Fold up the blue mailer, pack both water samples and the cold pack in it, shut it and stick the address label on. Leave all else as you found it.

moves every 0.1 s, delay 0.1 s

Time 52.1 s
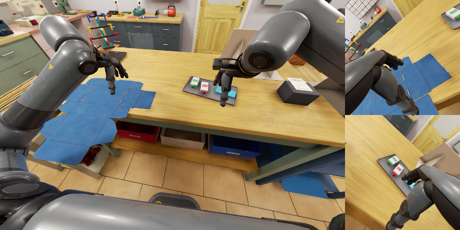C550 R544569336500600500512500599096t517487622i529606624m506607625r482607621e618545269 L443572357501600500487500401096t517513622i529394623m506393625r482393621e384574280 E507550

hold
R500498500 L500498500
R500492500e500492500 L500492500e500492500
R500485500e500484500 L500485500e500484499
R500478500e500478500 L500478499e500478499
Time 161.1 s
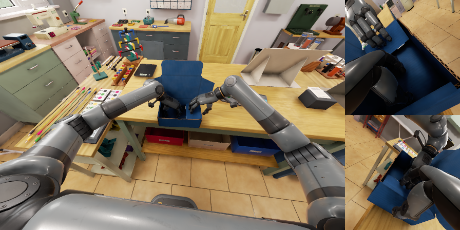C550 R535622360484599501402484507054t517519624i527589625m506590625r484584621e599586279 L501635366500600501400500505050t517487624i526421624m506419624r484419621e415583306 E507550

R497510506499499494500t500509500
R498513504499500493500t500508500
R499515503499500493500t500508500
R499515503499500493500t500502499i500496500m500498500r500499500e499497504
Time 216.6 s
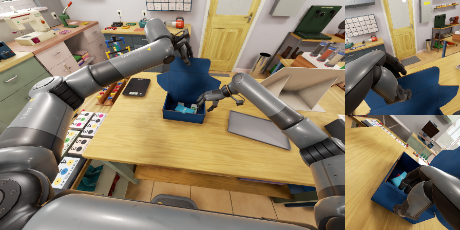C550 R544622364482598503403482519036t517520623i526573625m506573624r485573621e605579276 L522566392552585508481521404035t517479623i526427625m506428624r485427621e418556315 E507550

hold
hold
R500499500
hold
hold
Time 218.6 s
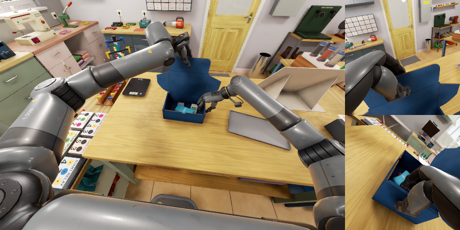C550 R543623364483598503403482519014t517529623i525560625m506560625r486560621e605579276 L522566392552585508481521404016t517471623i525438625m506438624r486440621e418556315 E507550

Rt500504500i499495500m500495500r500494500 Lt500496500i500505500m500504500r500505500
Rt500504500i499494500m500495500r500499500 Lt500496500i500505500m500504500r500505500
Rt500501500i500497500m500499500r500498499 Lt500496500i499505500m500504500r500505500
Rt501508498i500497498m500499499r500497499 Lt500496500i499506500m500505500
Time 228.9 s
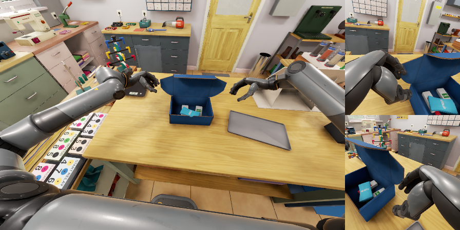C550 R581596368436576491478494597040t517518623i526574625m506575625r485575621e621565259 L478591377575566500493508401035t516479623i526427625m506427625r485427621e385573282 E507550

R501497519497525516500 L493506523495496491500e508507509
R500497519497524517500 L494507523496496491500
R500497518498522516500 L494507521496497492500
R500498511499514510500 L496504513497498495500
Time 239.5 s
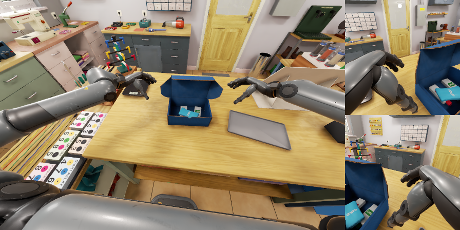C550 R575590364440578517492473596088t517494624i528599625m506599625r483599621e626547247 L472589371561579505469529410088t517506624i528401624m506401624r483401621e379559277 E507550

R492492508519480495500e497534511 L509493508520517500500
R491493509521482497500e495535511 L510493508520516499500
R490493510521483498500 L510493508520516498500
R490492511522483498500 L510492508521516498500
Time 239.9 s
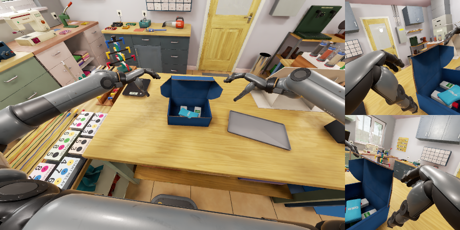C550 R571587367439576522464449578088t517494624i528599625m506599625r483599621e624562252 L476587375564576512450553432088t517506624i528401624m506401624r483401621e383568281 E507550

R490493511522483498500 L511493508521516499500
R490493511522483499500 L511493509520516499500
R485493511519484497500 L516494508518515501500
R475495512515486493500 L526496507515513505500
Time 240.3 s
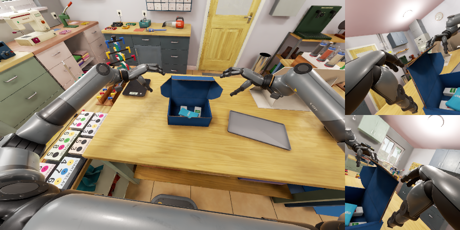C550 R567584372435570530447430547088t517494624i528599625m506599625r483599621e616574262 L481583379569570518439570464088t517506624i528401624m506401624r483401621e393583287 E507550

R474496509510489493500 L526497505510509506500
R486498504504495496500 L514498502505504503500
R496499500
L500499498500500500500
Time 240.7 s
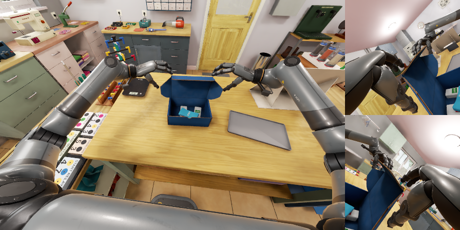C550 R559582375437571531436430531088t517494624i528599625m506599625r483599621e613575268 L490582380567571519432570480088t517506624i528401624m506401624r483401621e398583292 E507550

R500500499500500500500
hold
hold
hold
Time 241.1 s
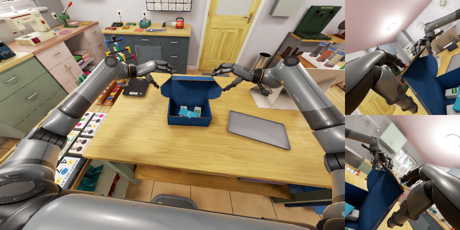C550 R559583375437571531436430531088t517494624i528599625m506599625r483599621e613575268 L490582380567571519432570480088t517506624i528401624m506401624r483401621e398583292 E507550

hold
R501498499
R501499499e502496499
hold
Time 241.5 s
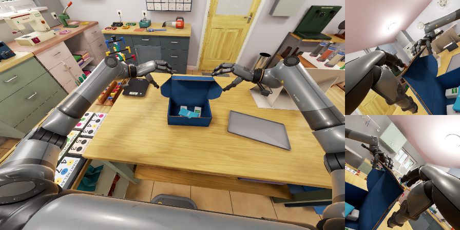C550 R559582375437571531436430531088t517494624i528599625m506599625r483599621e613574268 L490582380567571519432570480088t517506624i528401624m506401624r483401621e398583292 E507550

hold
hold
R490500501500500499500 L508500499500500501500
R482500502499499498500 L517500498499499502500
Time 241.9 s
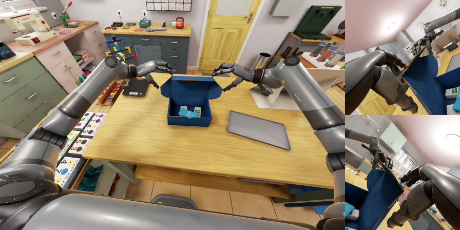C550 R559583375437571531436430531088t517494624i528599625m506599625r483599621e613574268 L490582380567571519431570480088t517506624i528401624m506401624r483401621e399583293 E507550

R478501502499499498500 L521501497499499503500
R479501502499500497500 L521501498499499503500
R479501501498500496500 L521501498499500504500t500499500
R479501501497499495500 L521501497499500505500e503488511
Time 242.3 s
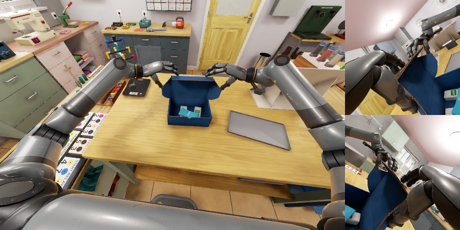C550 R549583376440574529433433532089t517493624i528599625m506599625r483599621e612573271 L499583379564575519429567478089t517507624i528401624m506401624r483401621e401581296 E507550

R478502501496499491500e498485512 L522501497497500509500
R479502500495499489500t500502500e499481511 L520502497496500511500
R487504494497498493500 L512503492498502507500t501496500
R494507486500495499500i500499500 L503506486500505501500
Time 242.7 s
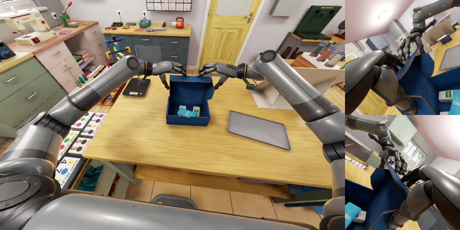C550 R541584376449583523424444534090t516492623i528600625m506599625r483599621e612568275 L507584377554583515420556477091t516508623i528401624m506401624r483401621e402574301 E507550

R498509482501494502500t501503501i500499499 L499508483501506498500t501495501
R498511483501494502500i500499499 L499509483501506497500
R498513484500493502500t502503501 L499511485500507497500
R498514486499493502500t502503501 L500513486499507498500t502496501
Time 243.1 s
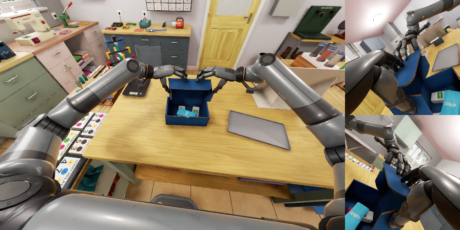C550 R540586370446581521424442528090t516493623i528599624m506601624r483599621e612571272 L507586372556582513420558483090t516507623i528401624m506400624r483401621e401577299 E507550

R499516487499492501500m500497501 L500515487499508499500t502496501m500502501
R498518488499491500500t502503501i500500501m500495501 L501516487499509499500t502496501
R498519489498490500500 L501518489499509500500t502495501m500505501
R498520490498490499500t502503501m500492502 L501520490499509501500m500506502
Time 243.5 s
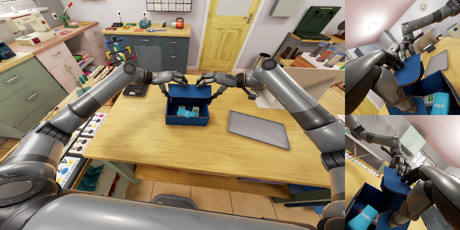C550 R540590364441579516423439518091t516494624i528599624m506604623r483599621e612575271 L506590366561579507421561493091t516506623i528401624m506397624r483401621e401582297 E507550

R499519491498491499500t502502500 L500518492499509501500t502496501
R499517491499492499500 L500515492499509501500m500504501
R499511493499494499500t501501500m500496501 L500509494t501497501
L500503497499502500500
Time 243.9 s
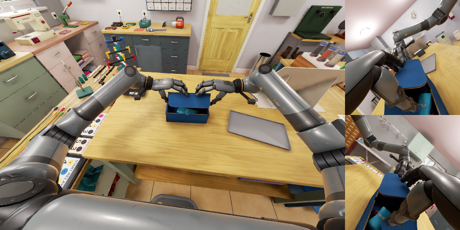C550 R539597359439579507421439507086t518496624i528599625m506598625r483599621e609578272 L506598360560580498420560504087t518505624i528401624m506402625r483401621e404586296 E507550

hold
Rt499500500m500498500 Lt499497501
L499499501500499502500t499499500i500503500r500502500
Rm500499500 L493495505500495509500t499493501i500505501r501507500
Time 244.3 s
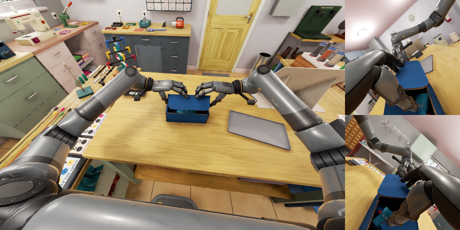C550 R539598358439579505421439507087t518495624i528599625m506597625r483599621e609578272 L506598359560580497420560504086t518505624i528401624m506403625r483401621e404586296 E507550

Rt499500500 L487490509499490516500
Rt500499500 L487488508499486517500i500503501r500501500
Rt500499500m500500501 L490489504498484516500t500495500i500503500m500502499
Rm500500501 L495492499497482514500t500496500i500503500e486468501
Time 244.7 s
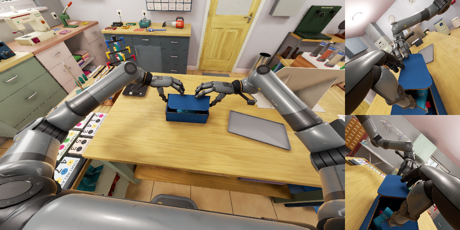C550 R539598358440580505421439507087t517495624i528599625m506598625r483599621e609578272 L501595362542591504410542490077t517499625i528406625m506403625r483406621e397574297 E507550

Rm500500501 L499495497497484510500t500505499i500498500m500499500e490477500
Rm500500499e502496500 Lt499506499i500496499m500499500
L500499499500498501500
hold
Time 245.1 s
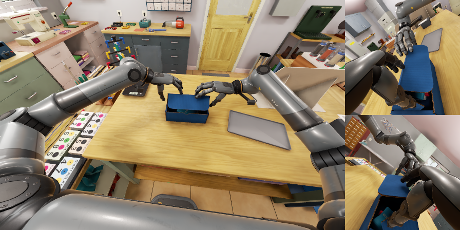C550 R539598358440580505421439507088t517494624i528599625m506599625r483599621e610577272 L500593362530595507409530473080t517501624i528405625m506404625r483405621e395567297 E507550

hold
L502499496498489505500
L505497493496479509500
L507496492496476509500
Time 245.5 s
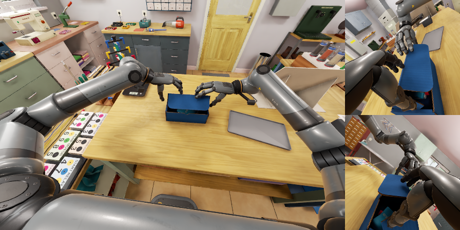C550 R539598358440580505421440507088t517494624i528599625m506599624r483599621e610577272 L500593361524597508411525463081t517502624i528404624m506404625r483404621e394565297 E507550

L507498493497477507500
L508500496498477505500
R500500500 L510500498498476504500
Rm500499501 L512501499499476502500
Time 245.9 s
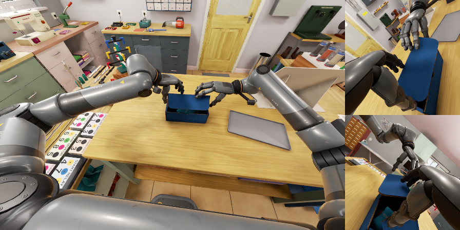C550 R539598358440580505421440507088t517494624i528599625m506599624r483599621e610577272 L503592359511599510427515433081t517502624i528404624m506404625r483404621e399566302 E507550

L513501500500477501500
L513502500499477501500
L513503501499477501500
Rm500498500 L512507503496479502500
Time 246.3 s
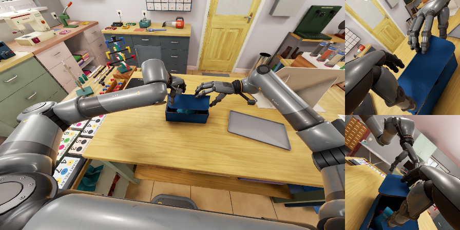C550 R539598358440580505421440507089t517494624i528599625m506600625r483599621e610577272 L508593358505599511455512412081t517502624i528404624m506404625r483404621e410570308 E507550

L510510504493484503500
L506507503494491502500
L502502501
hold
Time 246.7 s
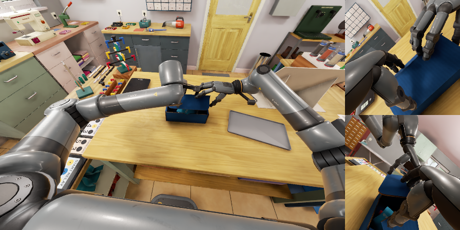C550 R539598358440580505421439507089t517494624i528599625m506600625r483599621e610577272 L511596359501600504473504404081t517502624i528404624m506404625r483404621e417571311 E507550

hold
hold
R517491500500502497500m500498500 L499506504507501498500t500498500i500505500m500503500r500502500
R532483500499505494500 L497511507514503496500t500493500i499510500m500508500r501508500
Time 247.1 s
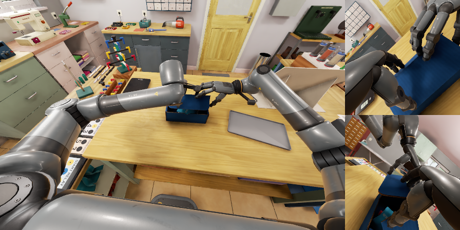C550 R540598358440580505420440507088t517494624i528599625m506599625r483599621e611576271 L511596360501600505472506404081t517502624i528405624m506404625r483405621e416572311 E507550

R531486503497509489500 L496510504517503495500t500489500i500502500m500512500r501512500
R522493506496512485500m500501500 L497508501518501495500t500489500m500512500r501512500
R517497508496514483500 L498507500518500495500t500489500m500501500r500505500
R517500509496514483500e510473495 L498507501517500495500t501496501i499507501m500501500
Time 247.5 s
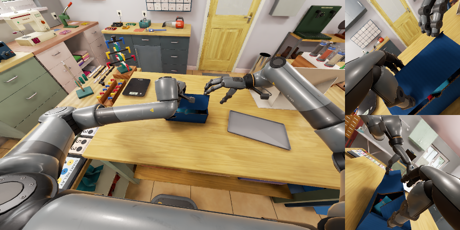C550 R552593360456589509413455522088t517494624i528599625m506598625r483599621e616567267 L510599363509595530472531409067t516494624i528408624m506413625r484417621e410578305 E507550

R518500509496514483500m500501500e507475498 L498508505515501495500
R517499508496513484500 L499509509512501496500t501498500i499509500m500505499r500502500
R510500505497508490500 L500508507507500498500t500497500m500503500e498504496
Lt500496500i500503500
